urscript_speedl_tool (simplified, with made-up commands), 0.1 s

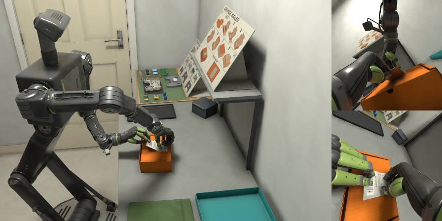R -32 1004 1330, 0 100 -1, 50 1 87, 20, tips 14 30 124, 21 65 125, 4 65 126, -12 65 122, -27 67 109. L -102 984 1333, 90 43 -2, -43 90 -5, 0, tips 15 -41 124, 20 -52 126, 4 -53 124, -12 -47 121, -28 -49 110. Base. Camera 1850, -1 52 86, 100 1 0

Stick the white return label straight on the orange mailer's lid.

right: speedl(in_tool([0.000, 0.000, 0.000, 0.00, 0.00, 0.00]), a=5)
right: rq_move(201)
right: set_thumb([0.000, 0.000, 0.000])
right: set_index([0.000, 0.000, 0.000])
right: set_middle([0.000, 0.000, 0.000])
right: set_ring([0.000, 0.000, 0.000])
right: set_little([0.000, 0.000, 0.000])
left: speedl(in_tool([0.000, 0.000, 0.000, 0.00, 0.00, 0.00]), a=5)
left: rq_move(255)
left: set_thumb([0.000, 0.000, 0.000])
left: set_index([0.000, 0.000, 0.000])
left: set_middle([0.000, 0.000, 0.000])
left: set_ring([0.000, 0.000, 0.000])
left: set_little([0.000, 0.000, 0.000])
set_base([0.000, 0.000, 0.00])
